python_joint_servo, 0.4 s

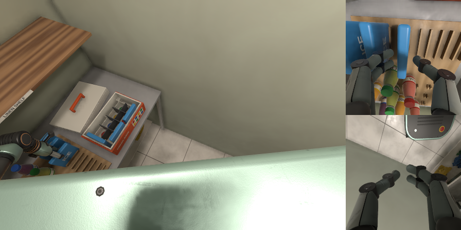R joints -43 0 109 0 -57 -90, 183 -237 854, 15 0 -99, -1 100 0, 12, tips 0 -15 146, 12 14 147, -12 14 147. L joints -15 50 78 50 -65 50, 330 571 918, 3 5 -100, -52 -85 -6, 37, tips 0 27 145, 12 -27 147, -12 -27 147. Torso joints 945. Base. Camera 113 -4 1686, 44 -4 -90, -10 -100 0
right.servo_j([-0.756, 0.004, 1.909, 0.006, -1.003, -1.577])
right.gripper.move(0.012)
right.move_thumb(0.000, -0.015, 0.146)
right.move_index(0.012, 0.014, 0.147)
right.move_middle(-0.012, 0.014, 0.147)
left.servo_j([-0.260, 0.878, 1.361, 0.880, -1.143, 0.871])
left.gripper.move(0.037)
left.move_thumb(0.000, 0.027, 0.145)
left.move_index(0.012, -0.027, 0.147)
left.move_middle(-0.012, -0.027, 0.147)
torso.move(0.945)
base.move(0.000, 0.000, 0.000)

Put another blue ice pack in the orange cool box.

left.servo_j([-0.227, 0.844, 1.316, 0.855, -1.140, 0.840])
left.gripper.move(0.026)
left.move_thumb(0.000, 0.019, 0.143)
left.move_index(0.012, -0.020, 0.145)
left.move_middle(-0.012, -0.020, 0.145)
